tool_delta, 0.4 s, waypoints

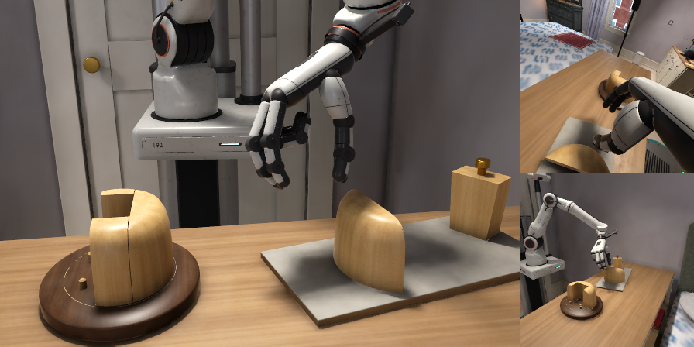R 69 280 782, 8 95 -32, -96 -1 -27, 70, tips 21 21 177, 34 112 178, 9 112 178, -14 57 94, -30 55 84. Camera 449, 0 34 94, 100 1 0

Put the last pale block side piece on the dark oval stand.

R507427513505516495501t499500500i500500500m500500500r500500500l500500500
